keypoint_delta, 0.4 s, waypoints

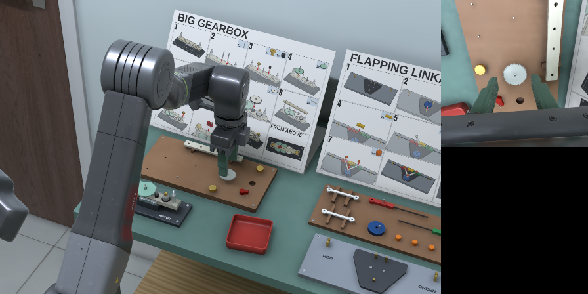R 42 1135 1273, 0 100 0, 39 0 92, 48. Base. Camera 1195, 1 65 76, 100 -2 0

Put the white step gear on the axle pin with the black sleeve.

R499529501501499500501499500 B500500500
